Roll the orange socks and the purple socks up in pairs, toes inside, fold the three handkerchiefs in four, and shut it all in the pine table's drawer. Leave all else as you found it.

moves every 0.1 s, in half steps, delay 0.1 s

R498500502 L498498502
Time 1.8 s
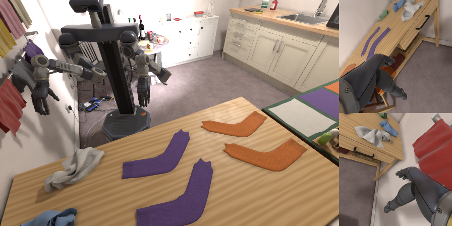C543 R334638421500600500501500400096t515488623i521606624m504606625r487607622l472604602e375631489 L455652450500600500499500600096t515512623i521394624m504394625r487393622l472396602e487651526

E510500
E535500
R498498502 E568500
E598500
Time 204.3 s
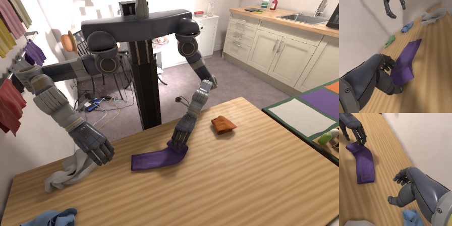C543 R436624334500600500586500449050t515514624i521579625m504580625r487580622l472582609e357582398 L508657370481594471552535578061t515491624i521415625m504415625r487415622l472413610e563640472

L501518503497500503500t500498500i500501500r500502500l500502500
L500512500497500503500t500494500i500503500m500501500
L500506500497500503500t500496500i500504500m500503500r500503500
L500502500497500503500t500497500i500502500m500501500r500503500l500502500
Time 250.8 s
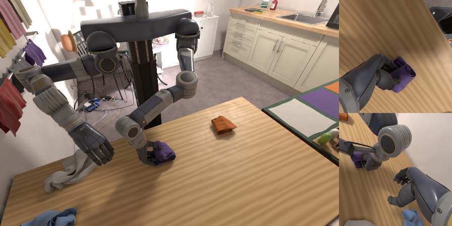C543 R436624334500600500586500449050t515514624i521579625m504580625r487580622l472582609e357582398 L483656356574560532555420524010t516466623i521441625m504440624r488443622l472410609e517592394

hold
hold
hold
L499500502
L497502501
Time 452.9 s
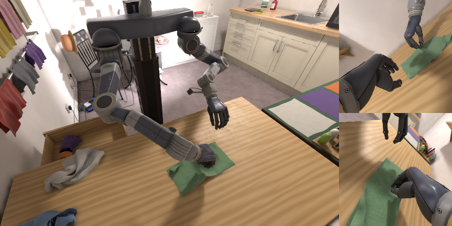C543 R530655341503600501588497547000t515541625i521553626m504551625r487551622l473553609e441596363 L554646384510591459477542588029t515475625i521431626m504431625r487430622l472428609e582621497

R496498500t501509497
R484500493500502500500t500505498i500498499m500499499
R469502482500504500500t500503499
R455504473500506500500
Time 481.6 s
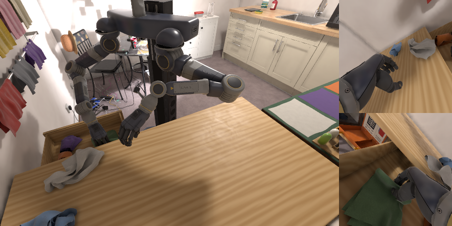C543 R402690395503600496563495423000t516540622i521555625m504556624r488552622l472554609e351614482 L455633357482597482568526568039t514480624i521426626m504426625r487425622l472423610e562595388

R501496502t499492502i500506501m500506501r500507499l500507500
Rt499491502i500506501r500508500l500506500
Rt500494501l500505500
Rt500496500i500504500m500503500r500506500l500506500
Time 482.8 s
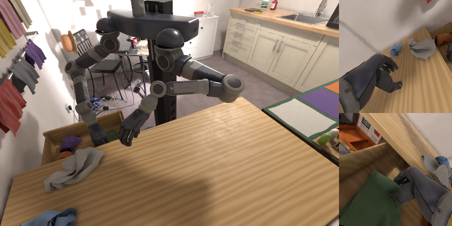C543 R402688392505600494559492419020t515529624i521564626m504565625r488565621l472567609e351614481 L455633357482597482568526568039t514480624i521426626m504426625r487425622l472423610e562595388

R504494488499508498500
R501492492498508497500
R498488497
R497482500
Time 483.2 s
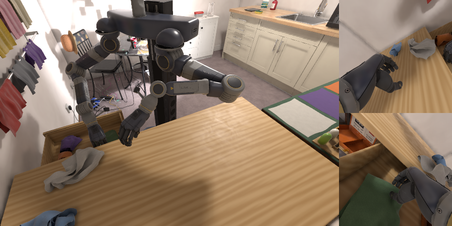C543 R403687389506600492554490416021t515528624i521565626m504565625r488565621l472567609e352616480 L455633357482597482568526568039t514480624i521426626m504426625r487425622l472423610e562595388

R497478500
R498474501
R498472501
R498470501t500499500i500501500m500501500r500501500l500501500
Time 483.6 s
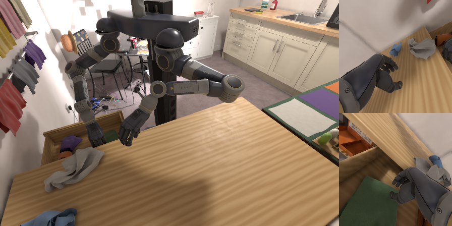C543 R402683389506599491553490416022t515528624i521565626m504565625r488565621l472567609e351614481 L455633357482597482568526568039t514480624i521426626m504426625r487425622l472423610e562595388

R498466504498504501500e492484506
R496466508497508500500t500498500i500502500m500502500r500502500l500502500e492486513
R492462513499510498500
R490460517499510498500t500498500i500502500m500502500r500502500l500502500
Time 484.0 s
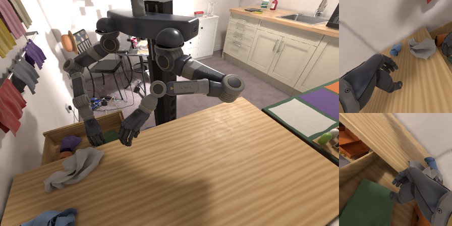C543 R402676389505599490551489414024t515527624i521566626m504566625r488567621l472569609e349611483 L455633357482597482568526568039t514480624i521426626m504426625r487425622l472423610e562595388

R488458518497508500500
R489460520497508500500t500498500i500502500m500502500r500502500l500502500
R489464520499508498500
R492468516499508498500
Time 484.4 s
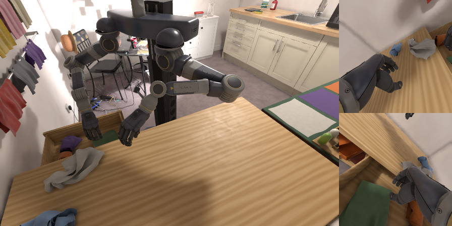C543 R399667393505599488544487411028t514525624i521568626m504568625r488569621l472570609e348609489 L455633357482597482568526568039t514480624i521426626m504426625r487425622l472423610e562595388

R494480509
R498494504500502500500
R501500502
hold
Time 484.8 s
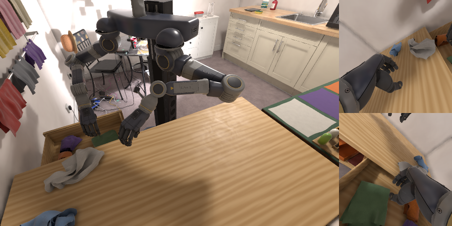C543 R398663395506599488541486410030t514525624i521569626m504569625r488570621l472571609e348608493 L455633357482597482568526568039t514480624i521426626m504426625r487425622l472423610e562595388

R501498502 L496500501m500501500r500501500l501501500
R494488509499506496500 L473500497502506499500
R486476518501510492500 L448502493500514497500t501498500i499502500r500502500l500502500
R479470522503512490500 L431504490500516497500t501499500i500501500m500501500
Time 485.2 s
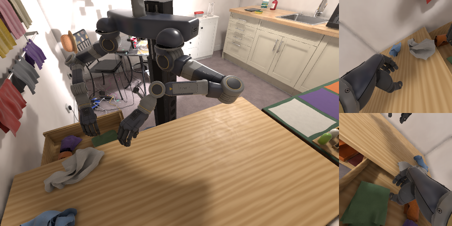C543 R397662395506599487539486409030t514525624i521569626m504569625r488570621l472571609e348609494 L453633356482597483569525567039t514480624i521426626m504426625r487426622l473424610e560595385

R476468525504512492500 L423506488502516496500i500501500
R476466525503512493500 L420504488502516496500t500499500i500501500m500501500l500501500e426492427
R476464525501512492500 L418504487502516499500i500502500r500501500l500502500e423490437
R475464527503512490500 L418506487502516499500t500494499i500504499m500501499e422492445
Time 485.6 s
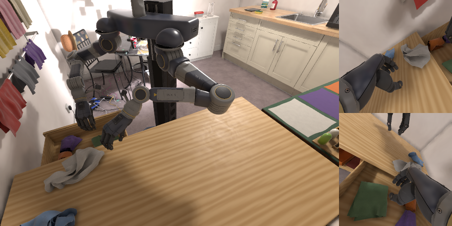C543 R393655400512599489530486406030t514525624i521569626m504569625r488570621l472571609e347605502 L437634354483598487578522558037t515479625i521428626m504427625r487427622l472425609e545595369

R476466525503512490500e499476533 L416506489500516497500t500498500i500502500m500502500r500502500e419492452
R475468523503512490500 L418506487500514497500t500496500i500503500e419494459
R476470522503514490500 L420508488502514499500t500500501i500500501m500502500r500502500l500501500e425492467
R475472520501518487500 L427508490502516499500t500497500i500502500m500501500e430490474
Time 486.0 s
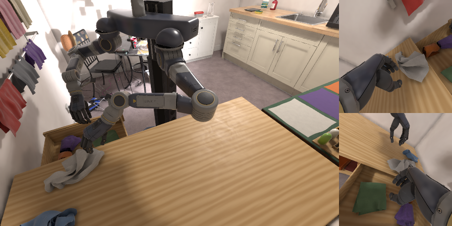C543 R387648405518598489519486403030t514525624i521569626m504569625r488570621l472571609e348601510 L418636351484598490585519549031t515476624i521431626m504429625r487429622l472427609e527592358

R475474520500520483500 L432508494500516497500t500501500i500499500m500501500e433488479
R472474520499522481500 L439510497500516497500
R471476518499524481500 L442514497502514496500
R473478517498524480500 L444520498502514496500
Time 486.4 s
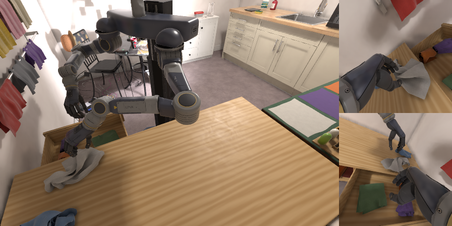C543 R381642409528595486503484401030t514525624i521569626m504569625r488570621l472571609e351600519 L402638350485599493591516538029t515475625i521431626m504430625r487430622l472427610e512590354

R472478515498522480500 L446522499501516494500
R472478515499522481500 L447526501501516494500
R472478515499524481500 L448526500501514494500
R473480517499524481500 L452528502501514494500e442504504
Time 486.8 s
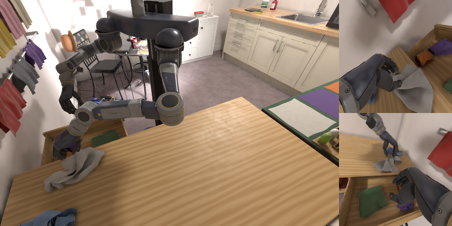C543 R375637412539590478483484403030t514525624i521569626m504569625r488570621l472571609e356602527 L390644349489599496595511528030t515476625i521430626m504431625r487430622l472427610e499590353

R474480516499522481500 L452528502500514497500e441508507
R475482513498522480500 L455528502500514497500e444514511
R475484513498524480500 L460526502501516494500e446516514
R478484513499524481500 L461522501501516494500e447512515
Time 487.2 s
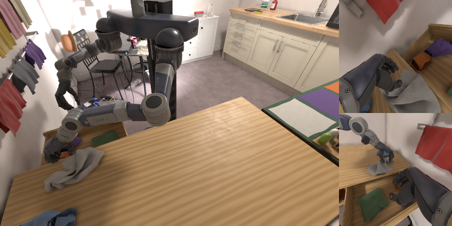C543 R369632415547583470464487408030t514525624i521569626m504569625r488570621l472571609e361603533 L379650350493600498598507517030t515476625i521430626m504431625r487430622l472428610e486592354

R484484512500520483500e511494519 L467518502502514496500
R490490507499512488500e505494511 L481510501500508497500
Re501500502 L496502501
hold
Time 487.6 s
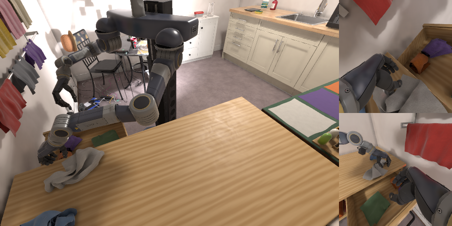C543 R365629417552576462449492414030t514525624i521569626m504569625r488570621l472571609e364603537 L372654350497600500600503507030t515476625i521430626m504431625r487430622l472428610e476594357

R504498499
hold
hold
R504498499
L502498499
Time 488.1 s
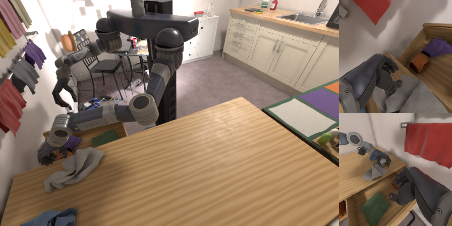C543 R365629417552576462449492414030t514525624i521569626m504569625r488570621l472571609e364603537 L372654350497600500600503508030t515476625i521430626m504431625r487430622l472428610e476594357

hold
hold
hold
L505514504
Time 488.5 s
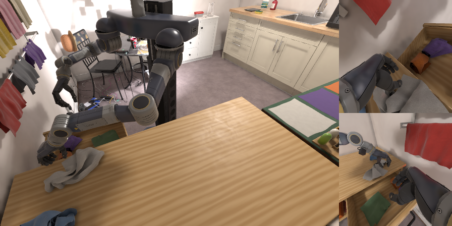C543 R365629417552576462449492414030t514525624i521569626m504569625r488570621l472571609e364603536 L371654350497600500600503507030t515476625i521430626m504431625r487430622l472428610e476594357

L506528505
L505530504
L503526500
L501524502
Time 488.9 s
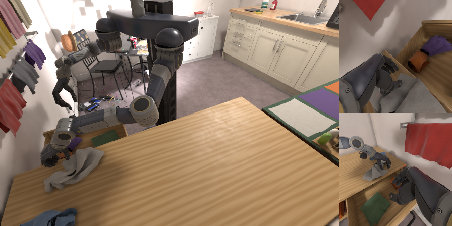C543 R365629417552576462449492414030t514525624i521569626m504569625r488570621l472571609e364603536 L372660350497600500600503508030t515476625i521430626m504431625r487430622l472428610e476597358

L501522502
L503518500
L503516500t500499500i500501500r500502500l501502500
L500508500t500495499i500504499m500501500
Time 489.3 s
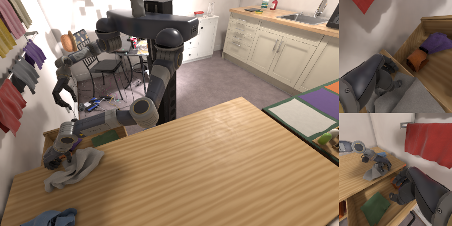C543 R365629417552576462449492414030t514525624i521569626m504569625r488570621l472571609e364603536 L372665350497600500600503508031t515476625i521430626m504431625r487430622l472428610e476600359

R503500500 L500508500500500503500t500490498i500505498m500502499r500506500l500507500
Lt501488497i500506498m500503499
L500508500t501492499i500502500m500501500
L497506500t501494499i500502500m500501500
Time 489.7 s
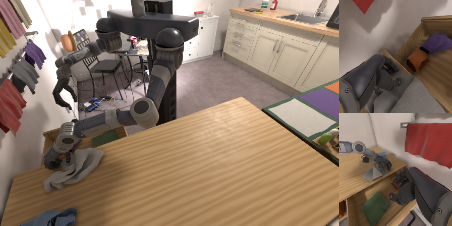C543 R366629417552576462449491414030t514525624i521569626m504569625r488570621l472571609e364603536 L371665350496600500600504508019t515469623i521436624m504433624r487436622l472434610e476600360

L498504501500500503500t500498500i500500501r500501500
L498506501t500495499i500502500m500502500r500502500l500501500
L498506501t500498500l500502500
L498506501500500503500t500494499i500503499m500503500r500502500
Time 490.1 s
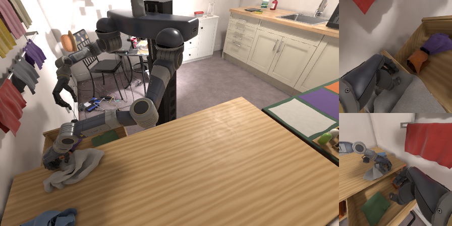C543 R366629417552576462449491414030t514525624i521569626m504569625r488570621l472571609e364603536 L371665350495600500600505508016t516467623i521437625m504434625r487438622l472435610e475601360

L497506502i500503499l500502500
Lt500494499r500502500
L498504501i500502500m500502500l501502500
L498504501500500503500
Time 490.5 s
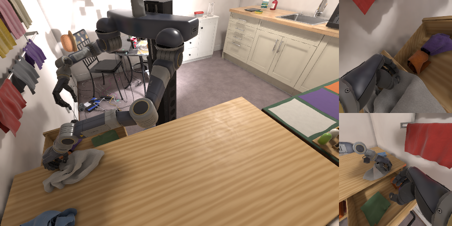C543 R366629417552576462449491414030t514525624i521569626m504569625r488570621l472571609e364603536 L370665350494600499600506508008t516462622i521440624m504437624r487440622l472437610e475601360

L497504502t500498500i500502500r500502500l500502500
L498504501t500497500m500501500
L498504501501500502500i500502500r500502500l500502500
L498504501500500503500m500502500
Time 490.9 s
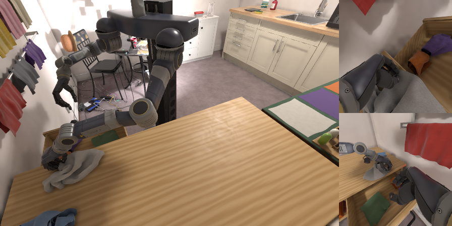C543 R366629417552576462449491414030t514525624i521569626m504569625r488570621l472571609e364603536 L369665350493600499599507508004t516460622i521442624m504439624r487442622l472440610e474602361

L498504501t500498499i500502500r500502500l500502500
Lt500498500m500502500
L501504502i500502500r500502500
Lt500498500l500501500
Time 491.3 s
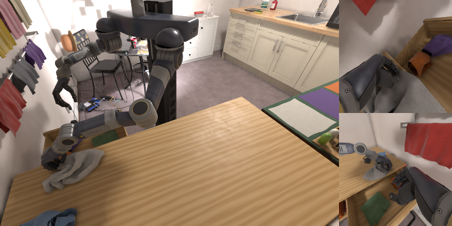C543 R366629417552576462449491414030t514525624i521569626m504569625r488570621l472571609e364603536 L368665350491600499599509508000t516458622i521444624m504441624r487443622l472442610e474602361

Lt500497499m500501500r500502500l500502500
Li500502500m500502500
hold
Li500502499
Lt500496499i499502499r500501500l500501500
Lm500502499
L506498501e503494498
L512488499e507488493
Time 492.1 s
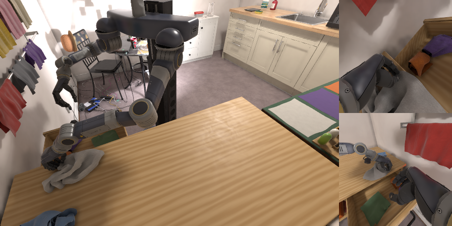C543 R366629417552576462449491414030t514525624i521569626m504569625r488570621l472571609e364603536 L368665350491600499599509508000t515458622i520445624m504442624r487446622l472444610e474602361

L513478498i500503499e511488492
L513474501m500501500e511488492
L513474501t501496499e511488492
L514476500
